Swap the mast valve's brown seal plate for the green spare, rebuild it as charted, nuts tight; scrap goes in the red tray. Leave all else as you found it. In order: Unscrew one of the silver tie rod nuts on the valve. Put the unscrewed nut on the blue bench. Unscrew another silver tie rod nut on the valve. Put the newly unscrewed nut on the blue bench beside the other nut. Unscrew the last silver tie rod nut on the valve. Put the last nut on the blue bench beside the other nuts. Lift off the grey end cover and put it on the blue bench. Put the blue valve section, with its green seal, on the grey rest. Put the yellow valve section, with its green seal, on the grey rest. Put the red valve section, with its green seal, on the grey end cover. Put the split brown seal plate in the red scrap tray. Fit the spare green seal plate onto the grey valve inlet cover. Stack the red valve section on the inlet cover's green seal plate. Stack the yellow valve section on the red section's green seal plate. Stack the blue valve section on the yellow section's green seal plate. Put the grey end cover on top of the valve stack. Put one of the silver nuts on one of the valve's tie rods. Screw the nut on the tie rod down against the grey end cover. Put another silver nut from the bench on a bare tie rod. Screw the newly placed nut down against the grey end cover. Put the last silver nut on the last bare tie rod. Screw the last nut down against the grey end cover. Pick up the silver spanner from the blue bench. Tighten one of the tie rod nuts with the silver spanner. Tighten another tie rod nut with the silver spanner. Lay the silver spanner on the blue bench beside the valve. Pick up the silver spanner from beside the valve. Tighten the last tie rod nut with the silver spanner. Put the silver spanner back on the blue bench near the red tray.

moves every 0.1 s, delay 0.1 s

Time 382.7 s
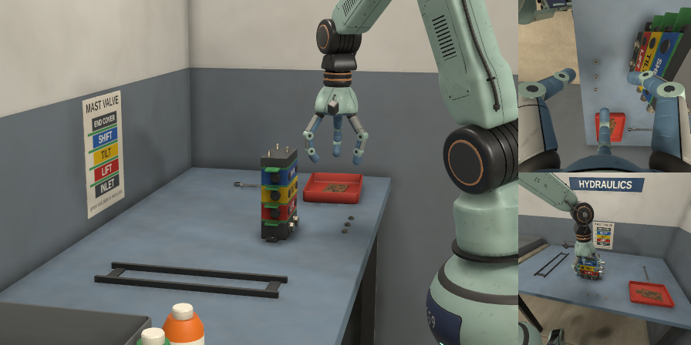C513 R542592662499600500427499569074t500448647i535520643m464521644e571480597

R509555499500513499500t500510498i490494490m511494489
R507549499500511499500t500512492i490495494m510495493
R506539499500509500500t500512489i491495498m509495497
R504526500500506500500t500512489i490494499m511494499
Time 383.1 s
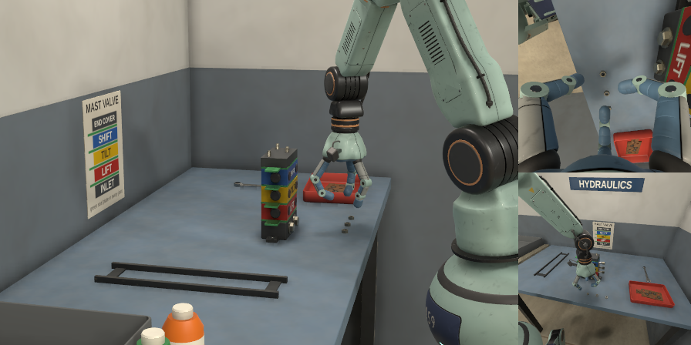C513 R545613662500600500440500580044t500463639i523513633m477514633e565485609

R502515500501503500500t500510494i495497500m505497500
Rt500508497i495497500m504497500
R500501500500501500500t500506499m503498500
Rt500505499
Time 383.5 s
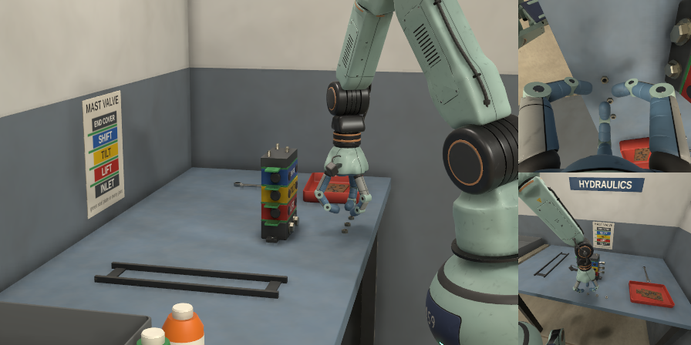C513 R546617662500600500443500582026t500474633i516509633m483510633e563487611

Rt500504500
Rt500503499i498499499m502499499
Rt500506498i494496496m506496496
Rt500502499i498499499m502499499
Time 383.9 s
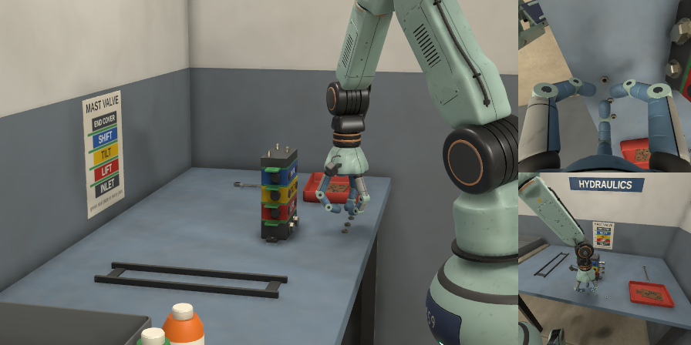C513 R546617662500600500443500582018t500479632i513507632m487508632e563487611

Rt500504498i495497497m505497497
Rt500501501i504502502m497502502
hold
Rt500500502
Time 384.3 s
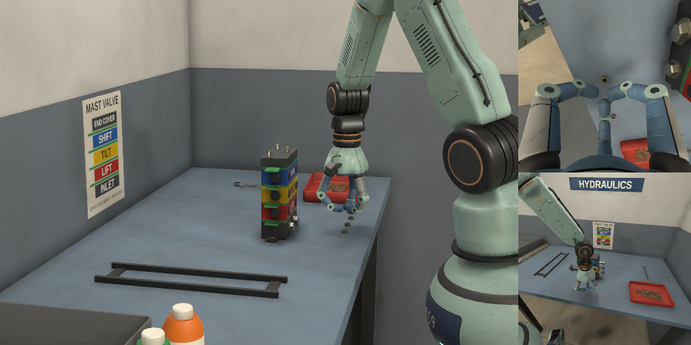C513 R546617662500600500443500582016t500482632i513507632m487507632e563487611

R500504500500501500500
R500511499500504500500
R500517499500505500500
R501519500500504500500
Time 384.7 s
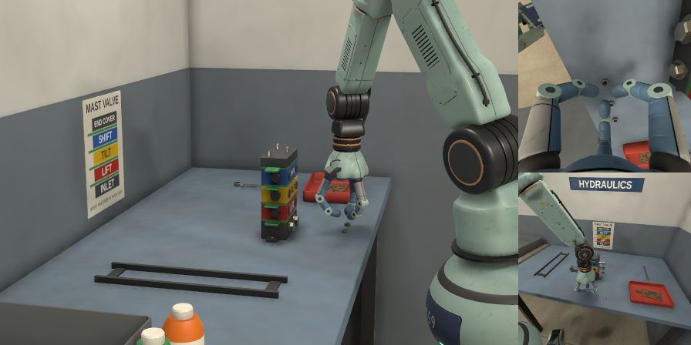C513 R546622662500600500447500585019t500482633i515508632m486508632e562489614

R501518500500503500500
R500516500
R500510500
R500504500
